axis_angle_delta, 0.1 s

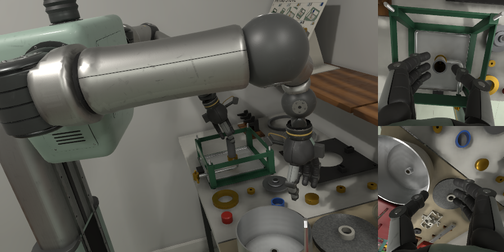R 525 8 956, -1 -1 -100, 62 79 -2, 49, tips 0 -35 145, 23 32 146, 0 33 146, -23 33 147. L 374 404 938, 31 10 -95, 21 -98 -3, 42, tips 0 31 146, 23 -29 147, 0 -29 147, -23 -28 146. Base. Camera 338 -659 1448, -9 92 -38, 99 3 -17

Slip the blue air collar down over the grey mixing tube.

right position: 0.0 0.0 0.0; gripper: 4.9; thumb: 0.0 -0.1 0.0; index: 0.0 0.0 0.0; middle: 0.0 0.0 0.0; ring: 0.0 0.0 0.0
left position: 0.0 0.0 1.1; rotation: 0.98 0.20 0.02 0.1; gripper: 4.2; thumb: 0.0 0.0 0.0; index: 0.0 0.0 0.0; middle: 0.0 0.0 0.0; ring: 0.0 0.0 0.0
base: 0.0 0.0 0.0
